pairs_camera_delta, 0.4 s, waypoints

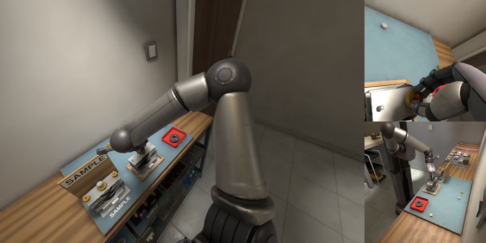R -174 115 548, 0 74 67, -3 -67 74, 12, tips 11 27 104, 20 51 105, 5 51 105, -8 34 56. Base. Camera 585, 0 -74 -67

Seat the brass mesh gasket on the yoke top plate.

position x=+2 y=+11 z=+9 rotation rx=-0.5 ry=+10.9 rz=+9.4 grip=-1 thumb thumb_x=+2 thumb_y=+1 thumb_z=+1 index index_x=+0 index_y=+1 index_z=+0 middle middle_x=+0 middle_y=+0 middle_z=+0 ring ring_x=+0 ring_y=+0 ring_z=+0 | base forward=+0 left=+0 turn_left=+0.0
